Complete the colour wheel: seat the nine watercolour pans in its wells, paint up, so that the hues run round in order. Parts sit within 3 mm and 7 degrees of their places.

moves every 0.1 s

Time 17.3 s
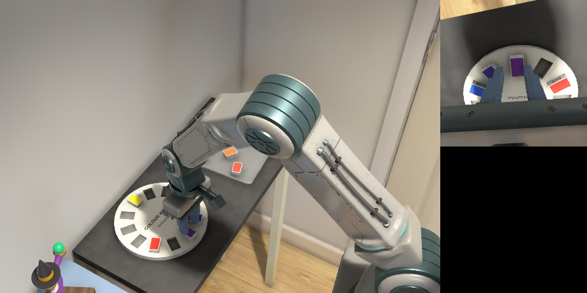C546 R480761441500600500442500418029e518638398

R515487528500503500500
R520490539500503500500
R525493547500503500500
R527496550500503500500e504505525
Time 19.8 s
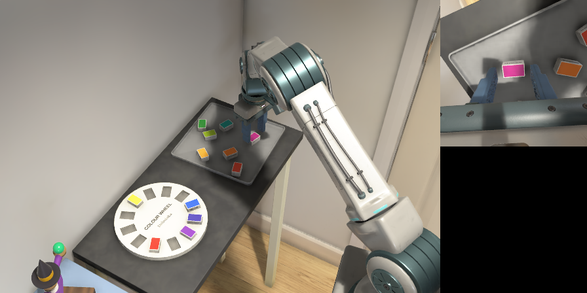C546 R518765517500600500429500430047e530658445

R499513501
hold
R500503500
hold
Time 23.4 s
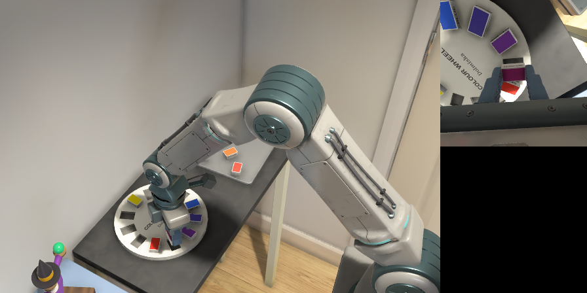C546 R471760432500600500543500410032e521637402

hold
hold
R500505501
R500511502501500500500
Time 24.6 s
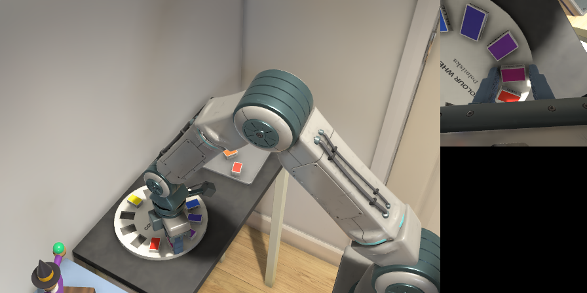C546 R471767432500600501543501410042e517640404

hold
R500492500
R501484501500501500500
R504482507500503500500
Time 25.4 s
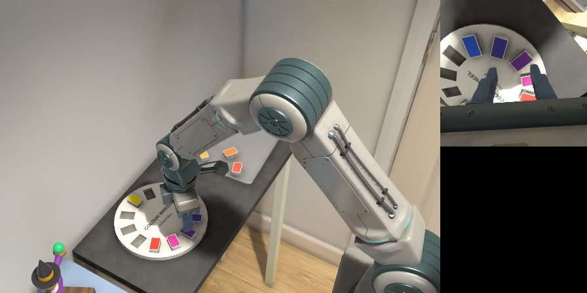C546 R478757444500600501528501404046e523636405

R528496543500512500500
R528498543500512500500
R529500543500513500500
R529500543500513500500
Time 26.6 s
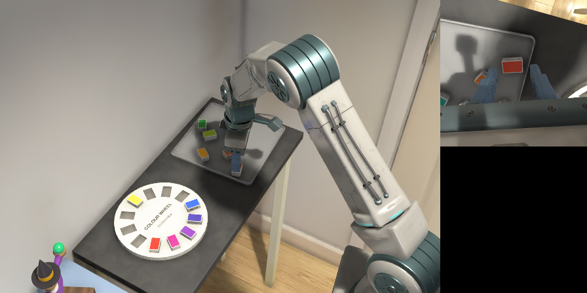C546 R508760489500600500479500402046e531643430

hold
R500500500
hold
R500501500
R498508500
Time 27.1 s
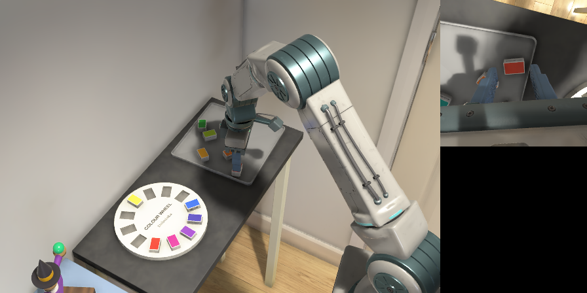C546 R508761490500600500478500402046e531643430

R497516500
R498517500
R499513500
R499507500
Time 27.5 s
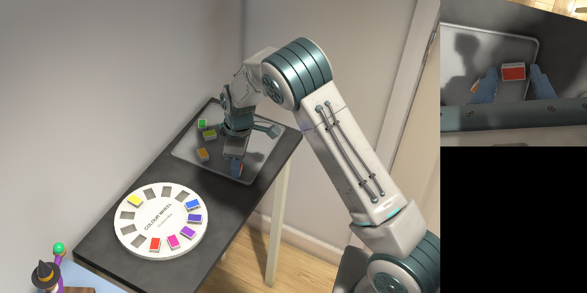C546 R507767490500600500478500402046e529646433

R499503500
hold
R500499500500500500484
hold
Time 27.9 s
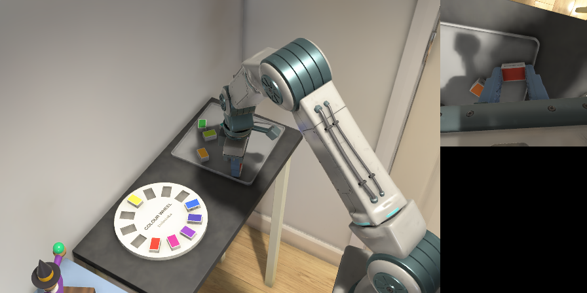C546 R507767490500600500478500402032e529647433

R500500500
hold
R500500500500500500497
R500500500
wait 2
R500492500
R499484499
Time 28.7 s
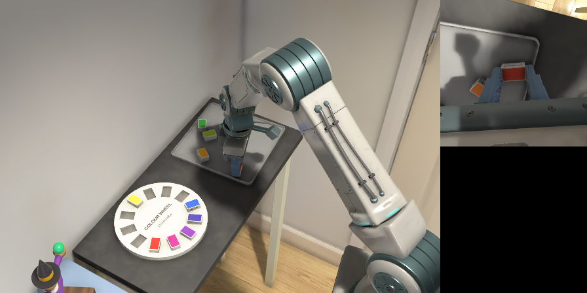C546 R507767490500600500478500402032e529646433

R495481495501501500500
R488483488500503500500
R479486480500505500500
R472489473500506500500
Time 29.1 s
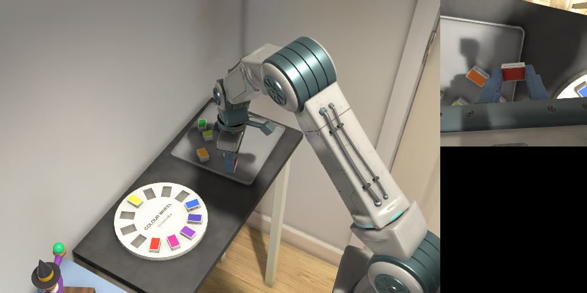C546 R503760486500600500476500403032e528642426

R466493467500507500500
R463496465500507500500
R463498464500506500500
R463499464500506500500
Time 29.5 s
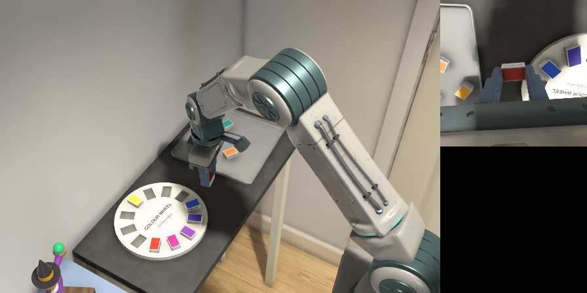C546 R488757470500600500465500406032e523640416

R463500464500507500500e482504474
R462501465500507500500
R462501464500506500500
R463501464500506500500
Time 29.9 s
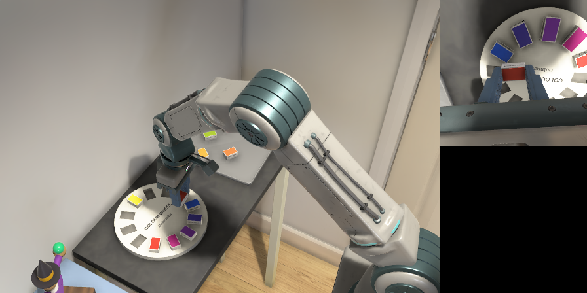C546 R474757457500600500457500410032e516642405

R463501464500507501500
R464503465500507501500
R467505468500506500500
R471507472500506500500
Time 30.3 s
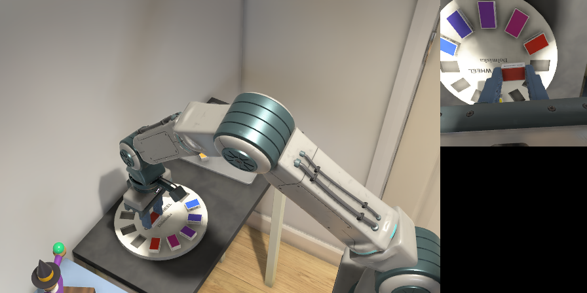C546 R459758442500600500449500414032e509646396

R479506480500505501500
R487503488500503501500
R494501495500502500500
hold
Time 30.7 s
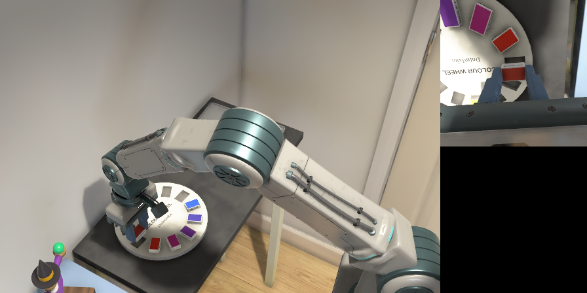C546 R451760434500600501443500417032e506649393

hold
R501500500
hold
hold
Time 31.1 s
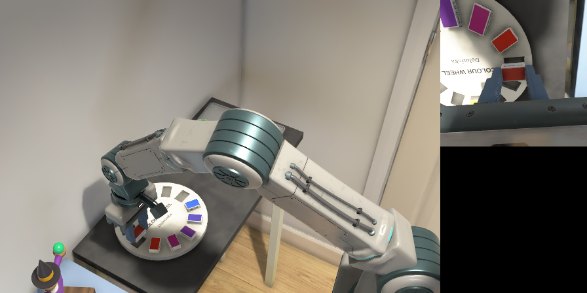C546 R451760434500600500443500418032e506649393

R500505499499500500500
R501510499
R500512499499500500500
R500510500
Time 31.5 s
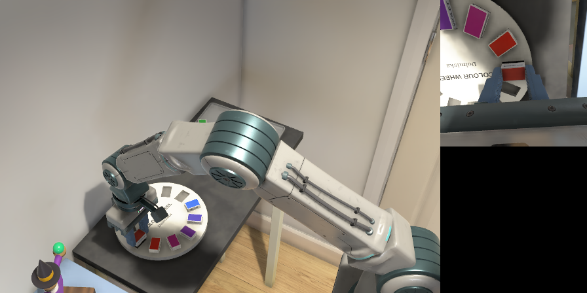C546 R451764434500600499443499418032e505650394

R500509500
R501507500500500500510
R501504500
hold
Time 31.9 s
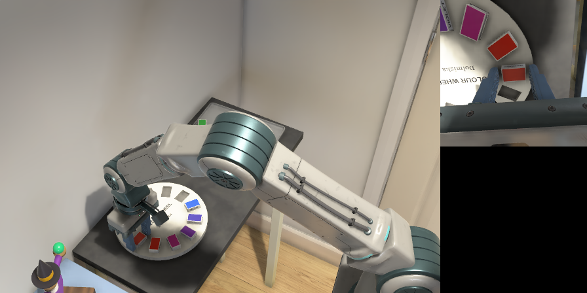C546 R451767434500600499443499418042e504652394

hold
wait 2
R500492500
R500484502
R503481508501502501500
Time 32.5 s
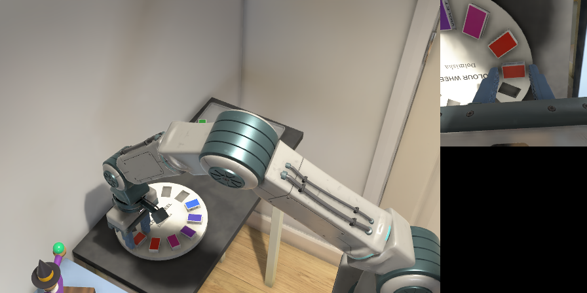C546 R451763434500600499443499418042e505650394

R507483516502505502504e508490499
R513486527503507503500e509490504
R518489537503508504500e510491511
R522493545503509504500
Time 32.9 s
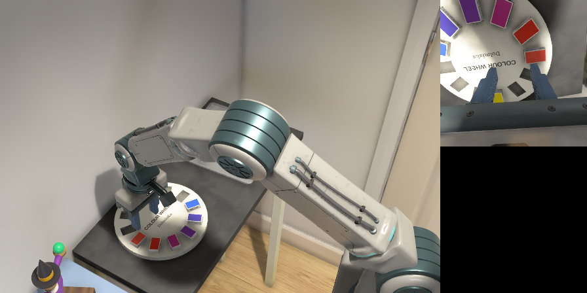C546 R456758444496600503436500423046e509646396

R522496549504510504500
R523499549504509503500
R523500549504509503500
R523500550504509504500
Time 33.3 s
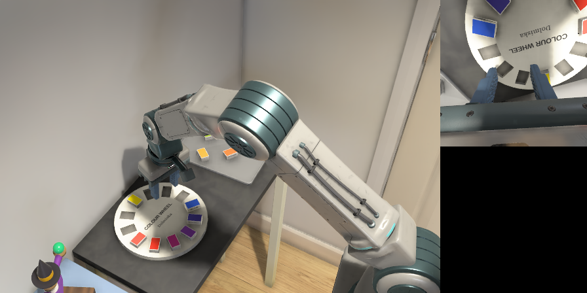C546 R465757465492599509426500433046e512645405

R523500549505509504500
R524500549505509503500
R523500549504509503500
R523500550505509503500
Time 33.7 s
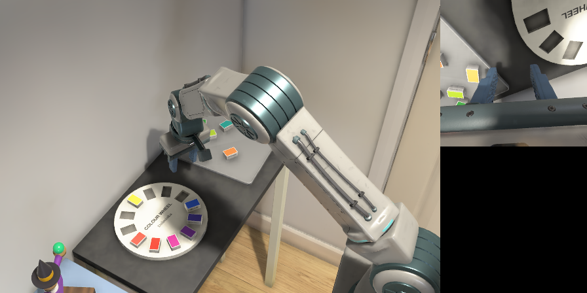C546 R474757486488598516418500443046e515647416

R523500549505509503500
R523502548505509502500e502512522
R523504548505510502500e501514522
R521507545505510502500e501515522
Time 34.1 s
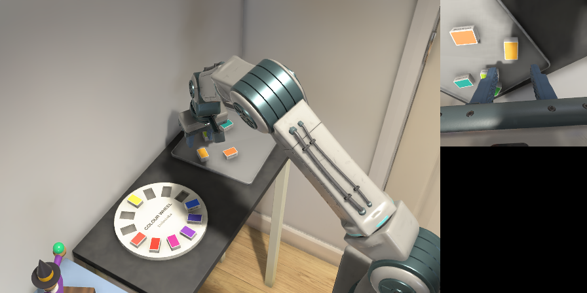C546 R484758507488596525411500455046e517652426

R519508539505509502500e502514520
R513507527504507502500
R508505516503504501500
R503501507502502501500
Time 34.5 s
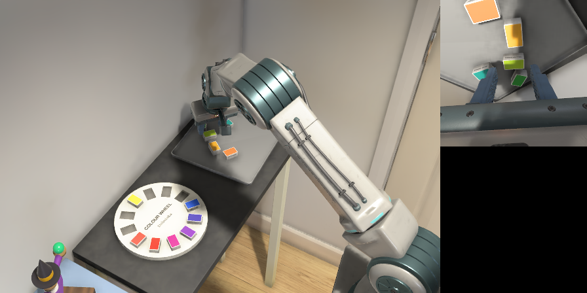C546 R489760519488594531407500464046e517656432

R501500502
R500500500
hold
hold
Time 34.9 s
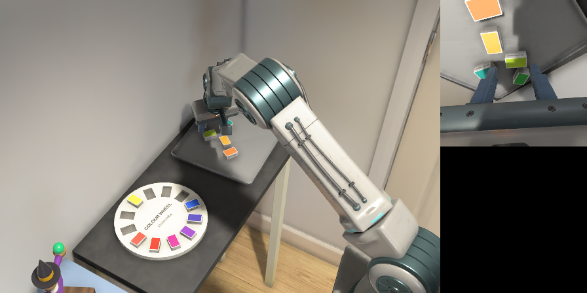C546 R490761520488594532406500465046e518656432

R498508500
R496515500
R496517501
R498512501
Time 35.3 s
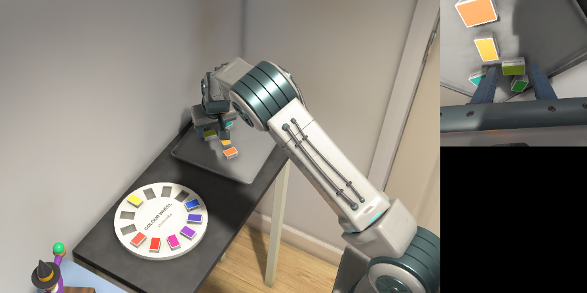C546 R489765520488594532406500465046e516659434

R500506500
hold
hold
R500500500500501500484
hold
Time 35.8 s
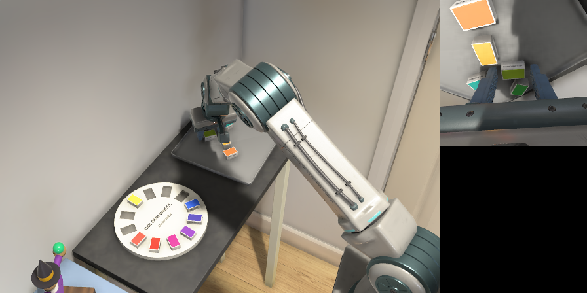C546 R489767520488594532406500466046e516660434

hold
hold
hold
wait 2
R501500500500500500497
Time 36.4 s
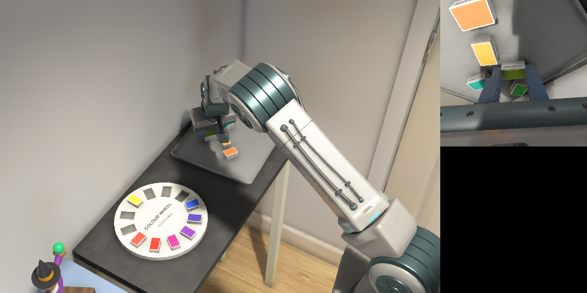C546 R489767520488594532406500466032e516660434

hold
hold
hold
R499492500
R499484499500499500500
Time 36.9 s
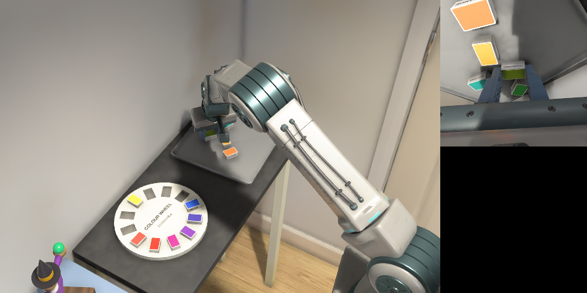C546 R489766520488594532406500466032e516660434

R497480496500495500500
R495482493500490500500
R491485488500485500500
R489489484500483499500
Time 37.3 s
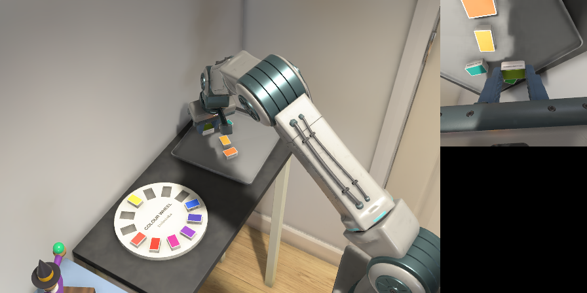C546 R487758517484594530411500454032e520654432

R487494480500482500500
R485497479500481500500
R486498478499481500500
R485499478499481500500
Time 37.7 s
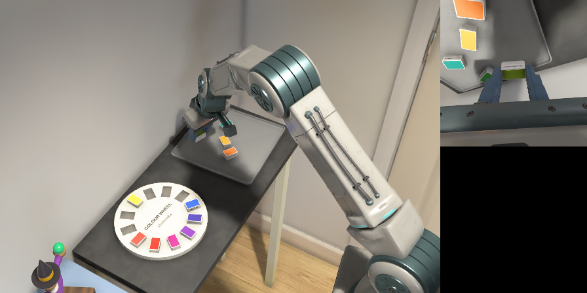C546 R481757509477594525427500432032e525649432

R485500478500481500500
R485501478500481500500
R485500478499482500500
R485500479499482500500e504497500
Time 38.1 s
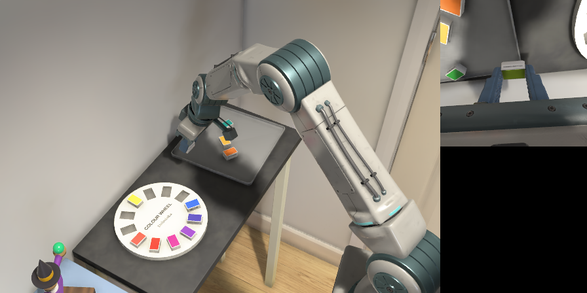C546 R475757499471594518448500414032e528646432

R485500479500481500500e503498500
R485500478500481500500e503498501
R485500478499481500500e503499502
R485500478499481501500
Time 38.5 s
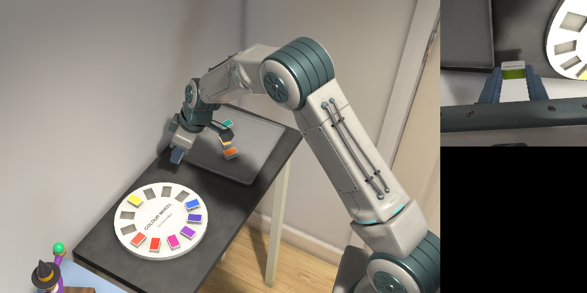C546 R469756491468594510470500404032e529646432

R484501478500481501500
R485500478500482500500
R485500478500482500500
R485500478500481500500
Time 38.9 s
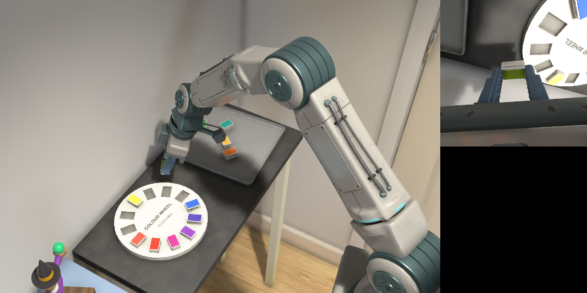C546 R462757481466594500501500400032e530646433

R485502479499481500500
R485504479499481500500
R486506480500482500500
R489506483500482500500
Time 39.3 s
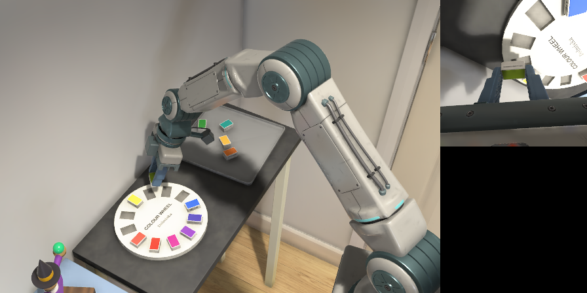C546 R457758473467594491525500403032e528648435

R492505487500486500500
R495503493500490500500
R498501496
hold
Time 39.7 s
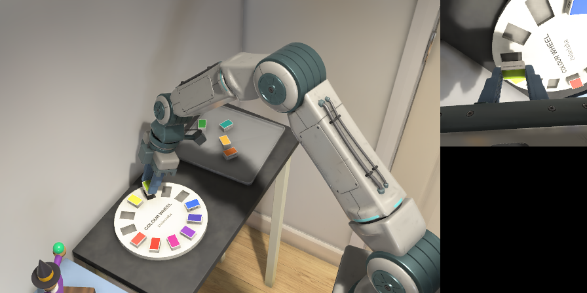C546 R454759468469594486543500410032e527650436

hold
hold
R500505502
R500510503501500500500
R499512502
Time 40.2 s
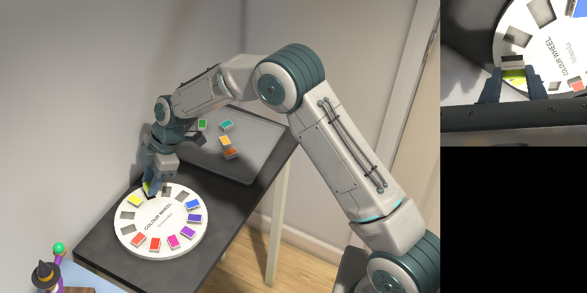C546 R454762469469594486543501410032e526652437

R500509500
R500508500
R500507500500500500510
R500504500
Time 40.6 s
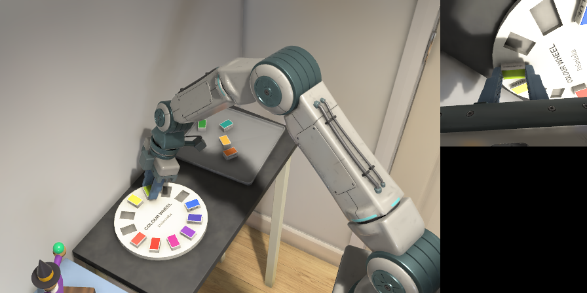C546 R454765469469594486543501410032e525654438

hold
hold
hold
hold
R500492500
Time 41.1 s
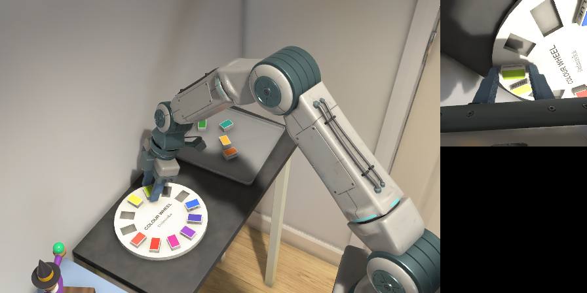C546 R454766469469594486543501410042e525654438

R500484502
R503481507500502499500
R508484514500505499504
R513487525500507499500
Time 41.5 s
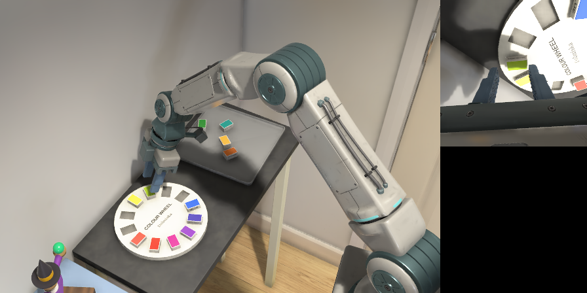C546 R455759472469594487540501408046e527651436

R519490535500509499500
R522493542500509498500
R524496545501509498500e506506511
R524499545501509499500e505509513
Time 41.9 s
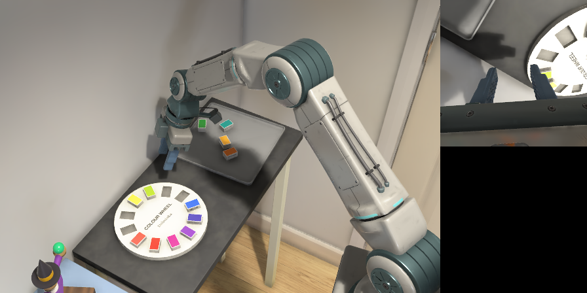C546 R462756486470595491529500404046e531652440

R524500545500509499500
R525500546500509498500
R524501546501509498500
R524504545501509498500
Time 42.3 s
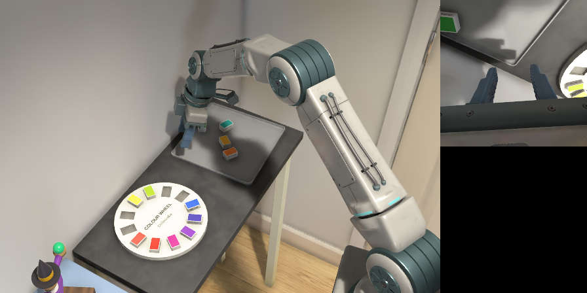C546 R473756508472596496515500401046e533657447

R524507544500509499500
R522509541500509499500
R519510536500509498500
R513509525500507498500
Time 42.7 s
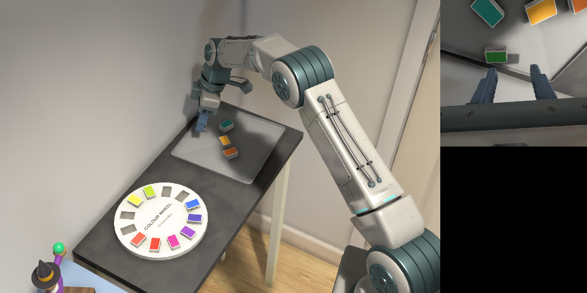C546 R483759525473596499502500400046e536667455

R508506515501505499500
R504502507
hold
hold
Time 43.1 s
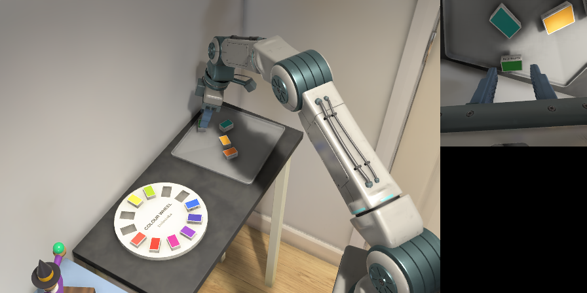C546 R485760529474597501497500400046e536669457

hold
R498507501
R496514502
R497516502
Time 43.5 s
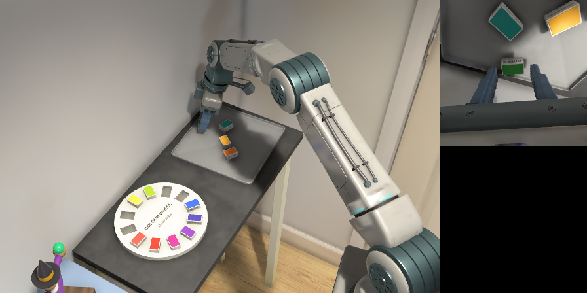C546 R484764530474597501497500400046e535672458

R499512501
R500506500
hold
R500500500
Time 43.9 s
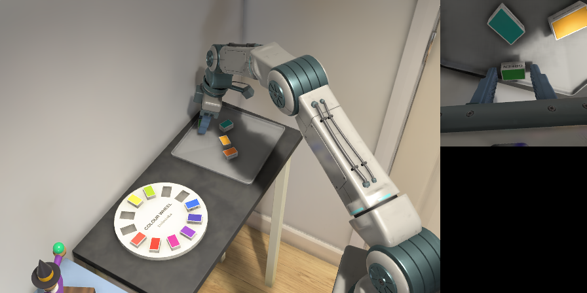C546 R483767530474597501497500400046e535674459

R500500500500500500484
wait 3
R500500500500500500497
hold
hold
R500492500
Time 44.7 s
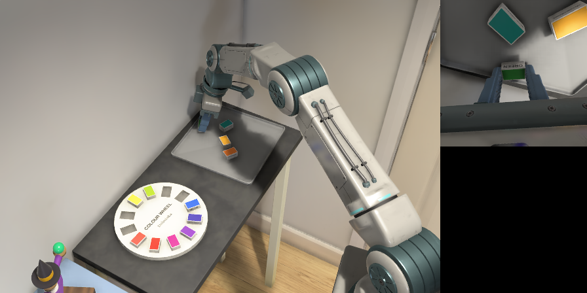C546 R483767530474597501497500400032e535674459

R500484499
R497480492500501500500
R494482483
R489485470
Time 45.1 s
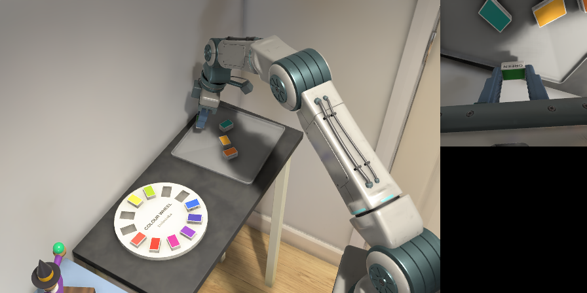C546 R482759525474597501496500400032e535668456

R486488460500501500500
R483492452
R482496448500501500500
R481498447499501500500e489475469
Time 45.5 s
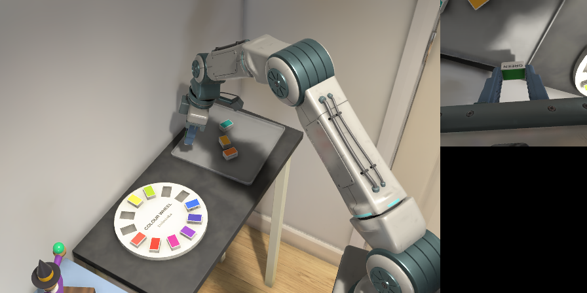C546 R475757505474597502495500400032e532655445

R481499447499501500500
R481501447500501500500
R482503447500501500500
R483505451500501500500
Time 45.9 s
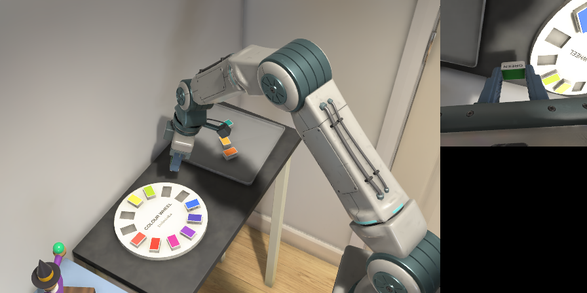C546 R467757482474596502493500400032e528646432

R485506458
R490505470499501500500
R494503482
R497502492
